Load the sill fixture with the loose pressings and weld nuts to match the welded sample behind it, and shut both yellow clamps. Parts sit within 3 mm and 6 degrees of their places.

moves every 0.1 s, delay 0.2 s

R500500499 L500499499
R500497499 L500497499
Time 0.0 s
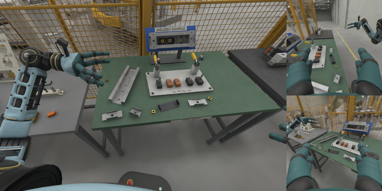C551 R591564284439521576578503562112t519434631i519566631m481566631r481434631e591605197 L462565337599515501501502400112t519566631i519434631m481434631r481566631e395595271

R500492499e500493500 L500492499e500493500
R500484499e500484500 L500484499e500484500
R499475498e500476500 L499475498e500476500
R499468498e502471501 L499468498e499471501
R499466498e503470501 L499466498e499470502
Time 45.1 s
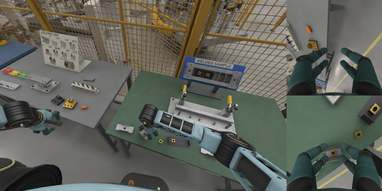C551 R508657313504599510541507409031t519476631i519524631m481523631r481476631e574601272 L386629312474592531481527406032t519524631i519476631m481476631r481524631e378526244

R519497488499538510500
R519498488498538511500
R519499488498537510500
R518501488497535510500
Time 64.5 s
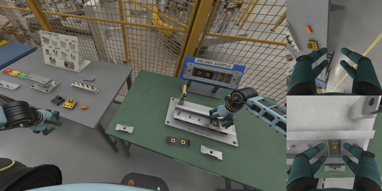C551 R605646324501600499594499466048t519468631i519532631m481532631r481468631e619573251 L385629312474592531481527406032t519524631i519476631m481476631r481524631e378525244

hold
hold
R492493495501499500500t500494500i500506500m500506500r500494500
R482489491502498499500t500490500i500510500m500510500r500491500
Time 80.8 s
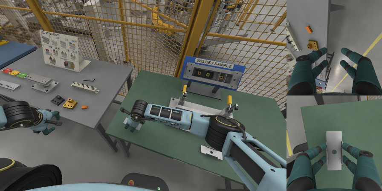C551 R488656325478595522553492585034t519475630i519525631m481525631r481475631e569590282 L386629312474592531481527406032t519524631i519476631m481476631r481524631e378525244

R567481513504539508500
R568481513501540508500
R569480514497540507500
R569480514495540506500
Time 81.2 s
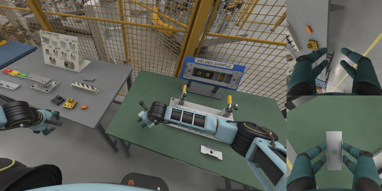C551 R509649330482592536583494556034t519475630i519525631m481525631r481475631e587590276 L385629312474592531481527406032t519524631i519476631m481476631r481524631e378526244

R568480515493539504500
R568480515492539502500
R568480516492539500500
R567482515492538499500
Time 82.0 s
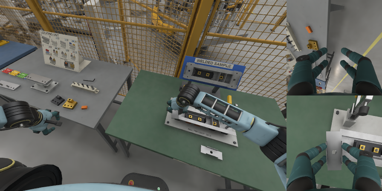C551 R550639339506596528597501478034t519475630i519525631m481525631r481475631e601583269 L385629312474592531481527406032t519524631i519476631m481476631r481524631e378526244

R511509501
R505505500
R502502499
R501501499500501500500
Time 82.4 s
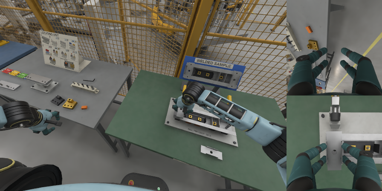C551 R556641340509596527595500468034t519475630i519525631m481525631r481475631e602584268 L385629312474592531481527406032t519524631i519476631m481476631r481524631e378525244

hold
hold
hold
R500501499
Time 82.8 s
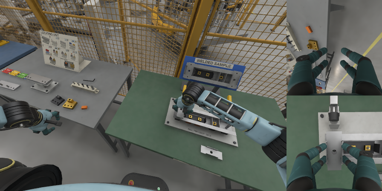C551 R556642340509596526594500467034t519475630i519525631m481525631r481475631e602584268 L385629312474592531481527406032t519524631i519476631m481476631r481524631e378526244

R500504498500501499500
R500508498
R500511498
R501512498
R501511499
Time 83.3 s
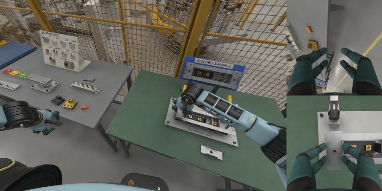C551 R556644340510596526594499466034t519475630i519525631m481525631r481475631e601585269 L385629312474592531481527406032t519524631i519476631m481476631r481524631e378526244

R501509500
R501506501
R501505500499500501500
R501504500497500501500
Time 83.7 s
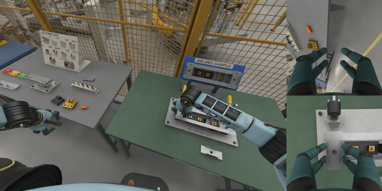C551 R556647341511596526594499466034t519475630i519525631m481525631r481475631e600586268 L385629312474592531481527406032t519524631i519476631m481476631r481524631e378526244

R501504500496500502500
R501503500495500502500
hold
hold
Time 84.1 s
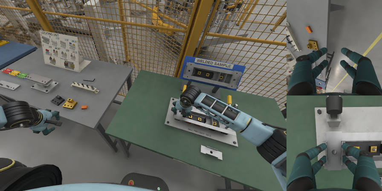C551 R556649341509597522594499466034t519475630i519525631m481525631r481475631e599586269 L385629312474592531481527406032t519524631i519476631m481476631r481524631e378526244

hold
Ri500477491m500476491
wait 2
Rt500507499i500488497m500488497r500512497
R501497499t500501500i500501500m500501500r500501500
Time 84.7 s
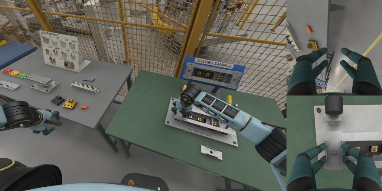C551 R556649341508597521594499466034t519475630i519525631m481525631r481475631e599586270 L385629312474592531481527406032t519524631i519476631m481476631r481524631e378526244

R501493499t500498500i500502500m500502500r500498500
R501487498500501500500t500496500i500504500m500504500r500496500
R504481494500505501500t500494500i500505500m500506500r500494500
R507477489500510502500t500495500i500505500r500494500
R514480479502516503500r500496500
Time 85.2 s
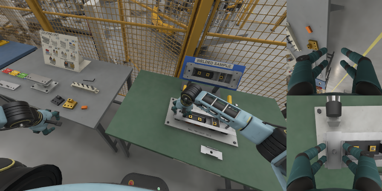C551 R557646340509597521594499465042t519471631i519529631m481529631r481471631e600585270 L385629312474592531481527406032t519524631i519476631m481476631r481524631e378526244

R521485469503522505500m500501500
R527493460505527507500
R531498454507531508500
R533502451508534509500
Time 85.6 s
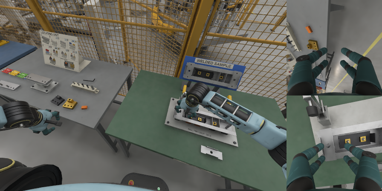C551 R562641333508597522584505446048t519468631i519532631m481533631r481467631e607584262 L385629312474592531481527406032t519524631i519476631m481476631r481524631e378525244

R534504449507537509500
R534505449504538508500
R533506450501539507500
R532507452497540505500
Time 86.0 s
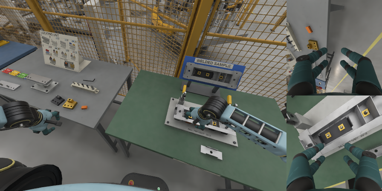C551 R571641320508596527561516423049t519468631i519532631m481533631r481467631e615582250 L385629312474592531481527406032t519524631i519476631m481476631r481524631e378526244

R532508453493540504500
R531511455490539501500
R530514456488538500500
R528517460488535498500
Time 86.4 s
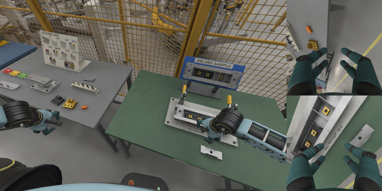C551 R582644303513597518517515403049t519468631i519533631m481533631r481467631e622575235 L385629312474592531481527406032t519524631i519476631m481476631r481524631e378526245

R525521464488533497500
R520526471490529496500
R515529478492524496500
R509529485495518497500
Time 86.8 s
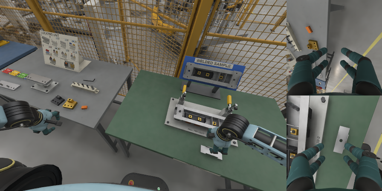C551 R590650291519598500481503402049t519468631i519533631m481533631r481467631e623574232 L385629312474592531481527406032t519524631i519476631m481476631r481524631e378526245

R505525491498512498500
R502517495
hold
hold
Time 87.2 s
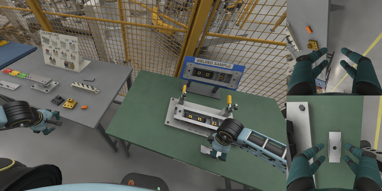C551 R592659287521598492465500406049t519468631i519533631m481533631r481467631e622577233 L385629312474592531481527406032t519524631i519476631m481476631r481524631e378526244

R500501499
hold
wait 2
R501507499t500497500i500503500m500503500r500497500
R501515499
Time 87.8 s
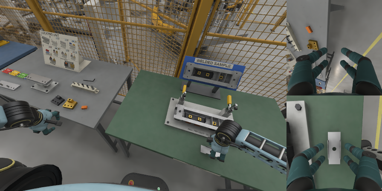C551 R592660287521597492464500407049t519468631i519533631m481533631r481467631e621578233 L385629312474592531481527406032t519524631i519476631m481476631r481524631e378526244

R500520499r500498500
R500520499
R500514499500500500500
hold
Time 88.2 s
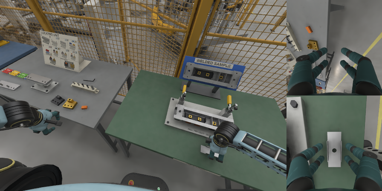C551 R593665287521597492464500407054t519465631i519535631m481535631r481465631e620580234 L385629312474592531481527406032t519524631i519476631m481476631r481524631e378526245

hold
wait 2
Rt500511500i500489500m500489500r500511500
Rt500507500i500489499m500489499r500511499
Rt500504500i500496500m500496500r500504500
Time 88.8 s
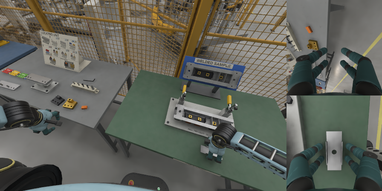C551 R593667287521597492464500407054t519465631i519535631m481535631r481465631e620581234 L385629312474592531481527406032t519524631i519476631m481476631r481524631e378526244

Rt500504500i500495500m500495500r500505500
Rt500509498i500488497m500487497r500513497
Rt500520494i500471490m500471489r500529489
Rt500527489i500460480m500459479r500540479
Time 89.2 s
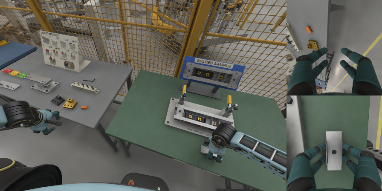C551 R593667287521597492464500407038t519473631i519527631m481527631r481473631e620581234 L385629312474592531481527406032t519524631i519476631m481476631r481524631e378526244

Rt500523491i500464483m500463482r500537482
R500494500500498500500t500521493i500467485m500466485r500533485
R500483500500495500500t500519493i500469486m500468486r500531486
R501470501501488500500t500518494i500470488m500470487r500530488
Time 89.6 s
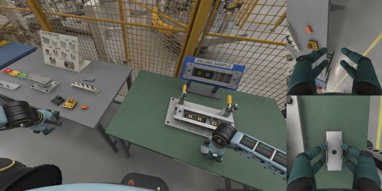C551 R593667287521597492464500407033t519475630i519525630m481525631r481476630e620581234 L385629312474592531481527406032t519524631i519476631m481476631r481524631e378526244

R503459502503479500500t500517495i500471489m500471488r500529489
R507454504504471500500i500472489r500528489
R511453508505465499500
R516456513504462499500t500516495m500472489
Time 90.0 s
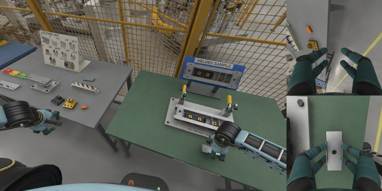C551 R593657288522598497478502402034t519475630i519525630m481525631r481475630e623574231 L385629312474592531481527406032t519524631i519476631m481476631r481524631e378526244

R520461519504460498500i500473489r500527489
R524467523503460497500
R528473526502460496500
R531478529500460495500
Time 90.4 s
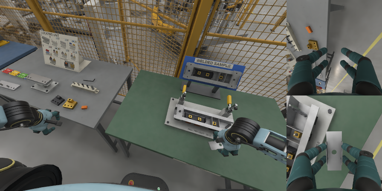C551 R598644293521597511520506402034t519475630i519525630m481525631r481475630e626563227 L385629312474591531481527406032t519524631i519476631m481476631r481524631e378526245

R533483531499460495500
R534486533499460495500
R535489534499460496500
R535494535499461497500
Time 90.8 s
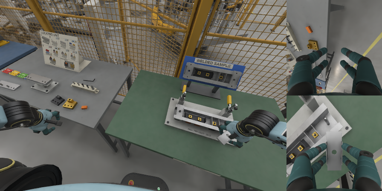C551 R608637303519596519560504420034t519475630i519525630m481525631r481475630e626560226 L385629312474592531481527406032t519524631i519476631m481476631r481524631e378526245

R535501534500463497500
R529510527500469498500
R520517518500477498500
R510518509501485499500
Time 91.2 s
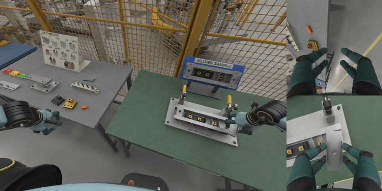C551 R618636314513596525587501451034t519475630i519525630m481525631r481475630e626563229 L385629312474592531481527406032t519524631i519476631m481476631r481524631e378526244

R504513503
R501507500
hold
hold
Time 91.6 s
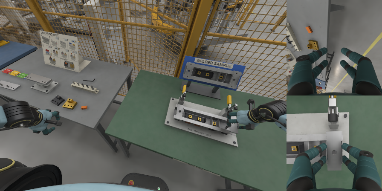C551 R622641317509596527594500467034t519475630i519525630m481525631r481475630e625565230 L385629312474592531481527406032t519524631i519476631m481476631r481524631e378526244

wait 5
R499499499
hold
hold
R498501499
R498503498499500499500
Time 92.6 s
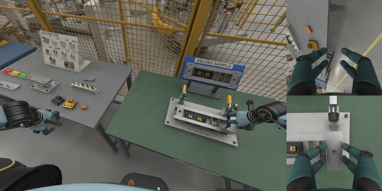C551 R622642318509596527594500467034t519475630i519525630m481525631r481475630e625565230 L385629312474591531481527406032t519524631i519476631m481476631r481524631e378526244

R498508498
R499511498
R499512498
R500511499
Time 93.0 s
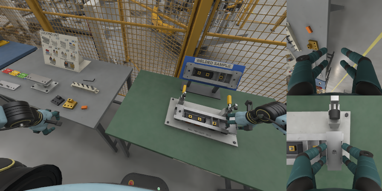C551 R622644317510596526594499467034t519475630i519525630m481525631r481475630e625567231 L385629312474592531481527406032t519524631i519476631m481476631r481524631e378526244

R500509500
R500506501
R500505500499500501500
R499505500498500501500
